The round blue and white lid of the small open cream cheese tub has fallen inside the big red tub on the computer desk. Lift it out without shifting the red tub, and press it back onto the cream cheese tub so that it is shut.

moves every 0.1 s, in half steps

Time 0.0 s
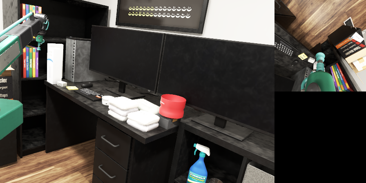C515 R344546602492600504406494466040e349506577

hold
R514500496
R535502489502496498500
R560504482503494495500
R579504475505492493500
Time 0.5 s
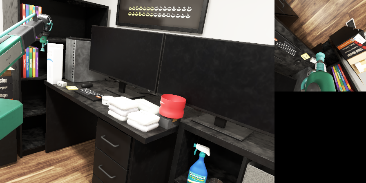C515 R353547599494600505407496463040e355507574

R595504471505492491500
R603506468505490491500
R606506467505490491500
R603506468505490491500
R603506470507490491500
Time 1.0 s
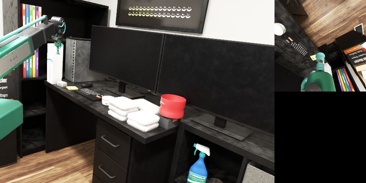C515 R381549590501599510411506455040e376509563

R603508470507490491500
R603508468505492491500
R606506467505492491500
R605506469505490491500
R603506470505490489500
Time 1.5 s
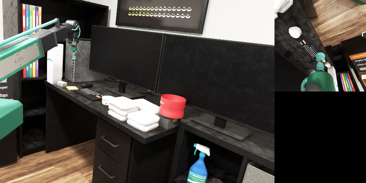C515 R410551582508598516416515448040e397511552

R605506467503490490500
R605506467503490492500
R605506467503490492500
R605506467503492492500
R603506470503492492500
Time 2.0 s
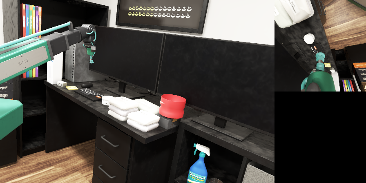C515 R439552572514597519423523441040e419513543

R605506469501490492500
R606506467501490492500
R605506467501490494500
R603506468499492494500
R605506469499492492500
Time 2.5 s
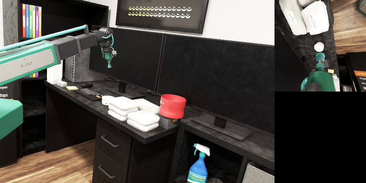C515 R468554563518596521430528434040e442515535

R605506469499490492500
R606506467499490492500
R606506467497492492500
R603506470497492492500
R605506469497490492500
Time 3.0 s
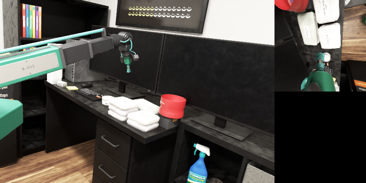C515 R497556554522595521438531428040e466516528

R603506468495490495500
R603506468495492495500
R605506469495492493500
R605506469495492493500
R606508467495492495500
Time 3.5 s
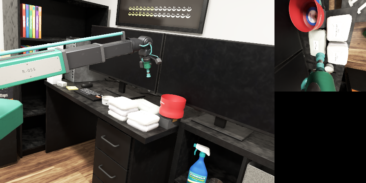C515 R525558545525595519446530421040e491518522

R605506467495490495500
R603506468495490493500
R605506467495492493500
R606506467495492493500
R597506472495492495500
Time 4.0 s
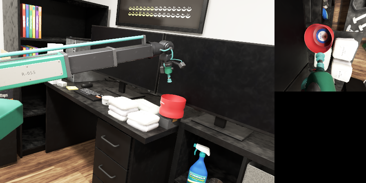C515 R554560536529594517455529416040e516519516

R587506474495492495500
R570504478
R548502485497496496500
R525500492
R514500496
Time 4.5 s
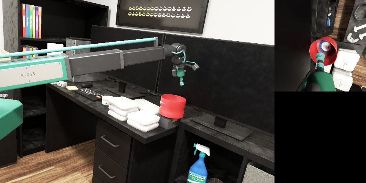C515 R568560532531594516459528413040e531520513

R506500497
hold
hold
R497516506497500506500
R494532517492500513500
